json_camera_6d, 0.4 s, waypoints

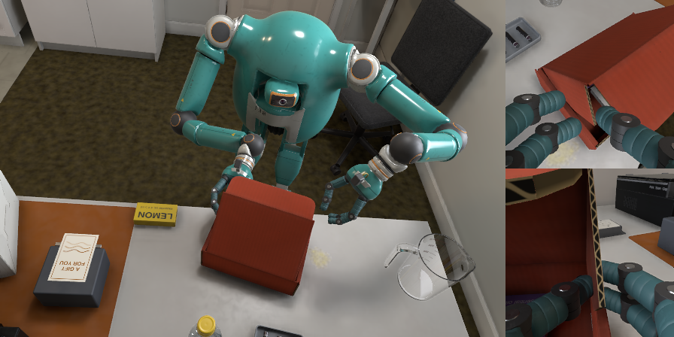R -84 115 1032, -35 79 -49, -93 -35 10, 0, tips 0 -4 143, 12 10 146, -12 12 145. L 190 104 938, -68 64 34, -50 -76 42, 17, tips 0 13 146, 12 -27 147, -12 -14 147. Base. Camera 991, 12 -64 -76
{"right": {"position": [-0.084, 0.115, 1.032], "rotation": [0.091, -0.497, -0.863, -0.931, -0.351, 0.104], "gripper": 0.000, "thumb": [0.000, -0.004, 0.143], "index": [0.012, 0.010, 0.146], "middle": [-0.012, 0.012, 0.145]}, "left": {"position": [0.190, 0.104, 0.938], "rotation": [-0.529, -0.111, -0.842, -0.503, -0.758, 0.416], "gripper": 0.017, "thumb": [0.000, 0.013, 0.146], "index": [0.012, -0.027, 0.147], "middle": [-0.012, -0.014, 0.147]}, "base": [0.000, 0.000, 0.000]}

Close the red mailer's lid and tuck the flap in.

{"right": {"position": [-0.084, 0.117, 1.033], "rotation": [0.097, -0.488, -0.867, -0.930, -0.354, 0.095], "gripper": 0.000, "thumb": [0.000, 0.013, 0.133], "index": [0.012, -0.011, 0.136], "middle": [-0.012, 0.005, 0.142]}, "left": {"position": [0.110, 0.117, 0.905], "rotation": [-0.501, 0.038, -0.865, -0.488, -0.837, 0.246], "gripper": 0.005, "thumb": [0.000, 0.005, 0.146], "index": [0.012, -0.027, 0.147], "middle": [-0.012, -0.005, 0.147]}, "base": [0.000, 0.000, 0.000]}
